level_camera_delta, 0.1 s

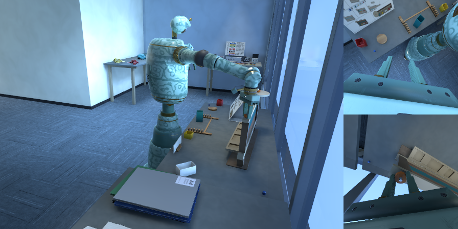R 407 428 1158, 0 100 0, -26 0 96, 28. L 204 364 2245, 19 88 -44, -91 -2 -42, 45. Base. Camera 744, 1 35 94, 100 -2 0

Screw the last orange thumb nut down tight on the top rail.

R500501500500500500510 L500500500 B500500500
